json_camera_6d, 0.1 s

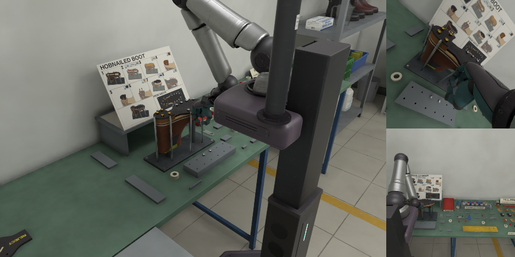R 32 -20 1354, -2 86 51, -73 -37 58, 1, tips 17 34 106, 18 57 108, 7 44 67, -10 41 60, -22 40 54. Base. Camera 846, 0 -87 -49
{"arm": {"position": [0.032, -0.020, 1.354], "rotation": [-0.685, 0.360, -0.633, -0.728, -0.365, 0.580], "gripper": 0.001, "thumb": [0.017, 0.034, 0.106], "index": [0.018, 0.057, 0.108], "middle": [0.007, 0.044, 0.067], "ring": [-0.010, 0.041, 0.060], "little": [-0.022, 0.040, 0.054]}, "base": [0.000, 0.000, 0.000]}

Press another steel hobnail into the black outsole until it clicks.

{"arm": {"position": [0.042, -0.074, 1.354], "rotation": [-0.686, 0.360, -0.632, -0.727, -0.364, 0.582], "gripper": 0.000, "thumb": [0.017, 0.035, 0.105], "index": [0.019, 0.055, 0.106], "middle": [0.007, 0.044, 0.067], "ring": [-0.011, 0.041, 0.060], "little": [-0.021, 0.040, 0.054]}, "base": [0.000, 0.000, 0.000]}
